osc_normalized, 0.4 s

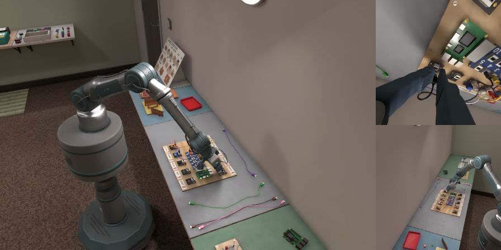R 351 -622 59, 46 -4 -89, 17 98 5, 9. Base. Camera -439 -1294 1063, 54 60 -58, 73 -68 -3

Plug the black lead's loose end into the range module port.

[-0.009, -0.002, -0.044, -0.021, -0.012, -0.013, 0.85, 0.000, 0.000, 0.000]
